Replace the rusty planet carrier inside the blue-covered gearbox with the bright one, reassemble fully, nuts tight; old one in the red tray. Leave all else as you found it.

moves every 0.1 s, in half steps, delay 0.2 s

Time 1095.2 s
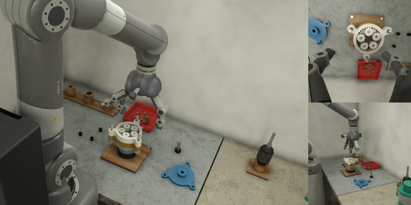C536 R509668466499600501409498541111t500428676i530625657m500562678r470620661e454556395

R573508513t500509500m500488498
R575508513501500496500t500509499m500488492
R573508513t500510500m500488487
R571510513t500510499m500488484
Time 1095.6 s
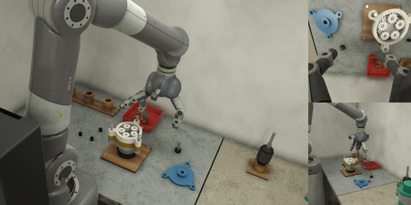C536 R526669469499600500409499541088t500437676i530625657m500548677r470620661e463557405

R565520510500502498500t500510500m500489489
R557530509t500509498m500490494
R543540507501500496500t500512490m500490498
R530546506t500512487m500487500
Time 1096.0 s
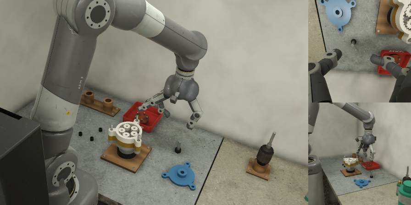C536 R541673472500600499409501541062t500447676i530625657m500532661r470620661e471560414

R516548502500500498500t500512484m500489500
R508546501t500511489m500495500
R502544500t500509494m500496500
R500538500t500507498m500498500
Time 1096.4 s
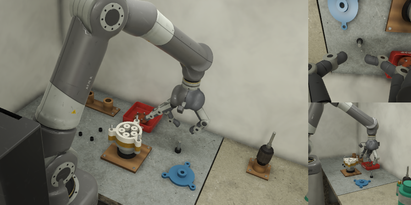C536 R547683473501600499409502541033t500463662i530625657m500519660r470620661e478564421

R500526500t500506500
R500516500t500505501
Rt500507501
R498502500
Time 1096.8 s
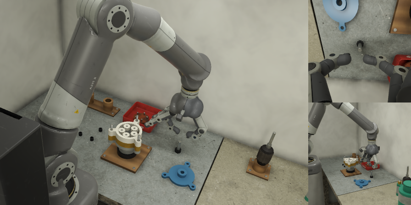C536 R547690473502600499409502541023t500471657i530625657m500517660r470620661e481566424

Rt500506500
Rt500505500
R500502500t500501499i500499501m500497499r500504496
R500516502t500503500i500499500m500500499
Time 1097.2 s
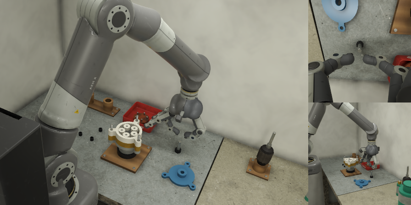C536 R547691473502600499409502541016t500477658i530625657m500517660r470620661e481566424

R500532502t500503498i500498502m500495497r500503497
R500538502t500502500i500501499m500501500r500505496
R500534502i500501499
R500520500m500503502
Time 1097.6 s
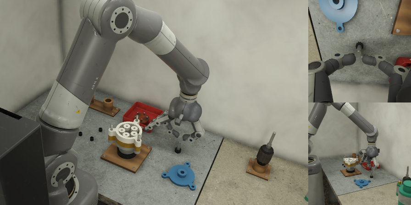C536 R547696473502600499409502541011t500480657i530624658m500514659r470619662e483567425

R502506500i500502498r500504496
Ri500503497
R500500500i500503497
Rt500505500i500503497m500496500
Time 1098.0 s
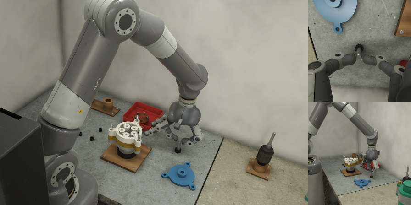C536 R547699473502600499409502541013t500480658i530621660m500517660r470622659e485568427

Rm500495500r500503497
Rt500505500m500495500
Rt500504500m500495500
Rt500501500m500495500
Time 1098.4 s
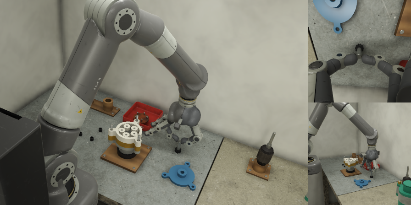C536 R547700473502600499409502541006t500484658i530620661m500513660r470621660e485568427

Rt500501498i500504497m500495497r500503497
Rt500504496i500500499m500491494r500499500
Rt500507495i500495504m500488492r500496503
Ri500492506r500494505
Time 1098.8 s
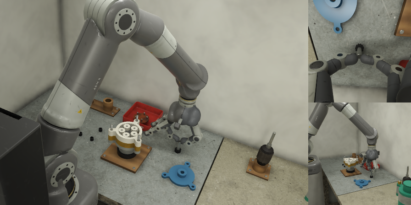C536 R547700473502600499409502541004t500484658i530621660m500511661r470620661e485568427

Rt500509496i500492506m500488493r500495504
Rt500509495i500492506r500496503
Ri500492505
Ri500492505r500497502
